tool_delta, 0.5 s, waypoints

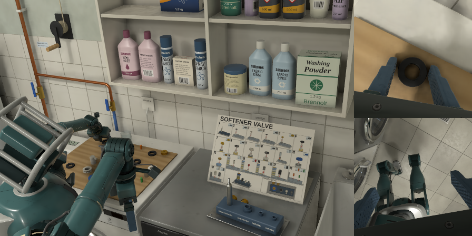R -196 747 911, 0 100 0, 20 0 -98, 110. L -478 1068 1919, 14 82 55, 97 1 -25, 49. Base. Camera 1092, -4 45 89, 100 9 0

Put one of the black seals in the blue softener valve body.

L500500500500500500487 B500500500
